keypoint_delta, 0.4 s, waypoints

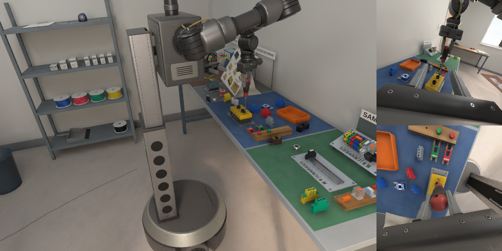R 268 466 1260, -1 100 -1, -74 -2 -68, 32. L 161 456 1481, 57 6 -82, -82 0 -57, 54. Base. Camera 698, -4 48 88, 100 8 0

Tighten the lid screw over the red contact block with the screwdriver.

R499500500463499484543500514 L500500500500500500500500500 B500500500
